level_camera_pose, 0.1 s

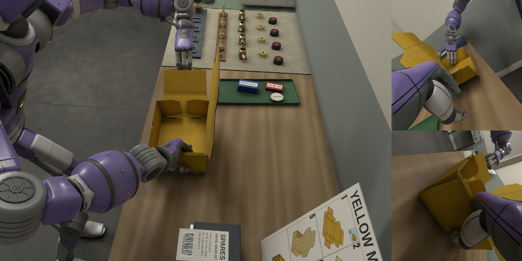R -22 781 626, 55 83 8, -2 -8 100, 4, tips 15 40 122, 21 58 124, 4 58 124, -12 58 121. L -46 726 1019, 1 95 -31, -3 31 95, 34, tips 15 -23 125, 21 -71 125, 3 -71 125, -13 -72 122. Base. Camera 813, 1 71 70, 100 -1 0
R495695406555583508498492600004t500500500i500500500m500500500r500500500 L489681505501595469497531595034t500500500i500500500m500500500r500500500 B500500500

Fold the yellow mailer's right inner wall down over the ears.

R494696406554583510498489599000t502522490i500489495m501491495r500496499 L489681505501595469497531595033
